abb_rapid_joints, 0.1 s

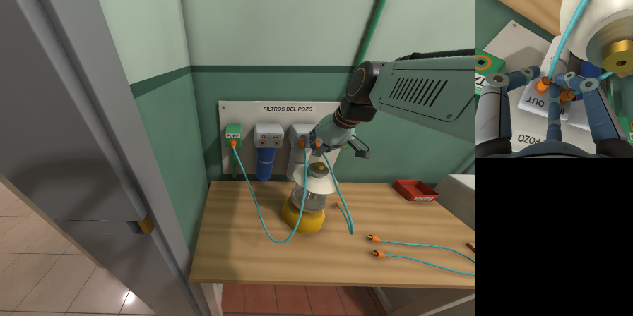R joints 6 -3 84 5 56 -98, 567 -35 250, 49 0 -87, -1 100 0, 20, tips 0 -31 146, 7 7 145, -11 7 147. Torso joints 21. Base. Camera 111 213 523, 82 3 -57, 4 -100 0
MoveAbsJ [5.8,-2.6,83.7,5.0,55.7,-97.6], vmax, fine, tool0;
g_MoveTo 20.1;
Set_thumb [0.0,-31.3,145.8];
Set_index [6.9,6.6,145.3];
Set_middle [-11.1,7.4,146.7];
Set_torso [21.2];
Set_base [0.0,0.0,0.0];

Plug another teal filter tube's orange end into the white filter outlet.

MoveAbsJ [5.9,-2.7,83.9,5.1,55.7,-97.7], vmax, fine, tool0;
g_MoveTo 19.6;
Set_thumb [0.0,-32.3,146.8];
Set_index [7.9,5.6,146.3];
Set_middle [-10.3,6.4,146.3];
